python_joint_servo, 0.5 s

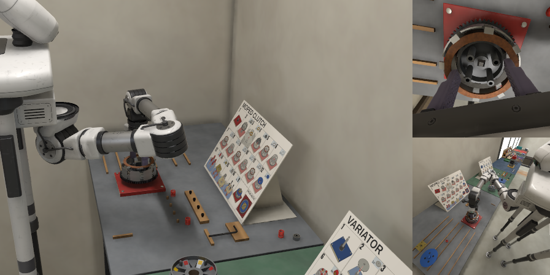R joints 41 100 -81 140 -77 88 78, 506 157 100, 0 1 -100, 37 -93 0, 68. Torso joints 640. Base. Camera 229 -1472 903, 28 87 -40, 95 -30 3
arm.servo_j([0.712, 1.745, -1.418, 2.438, -1.345, 1.530, 1.355])
arm.gripper.move(0.068)
torso.move(0.640)
base.move(0.000, 0.000, 0.000)

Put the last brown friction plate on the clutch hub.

arm.servo_j([0.711, 1.737, -1.446, 2.445, -1.372, 1.518, 1.359])
arm.gripper.move(0.071)
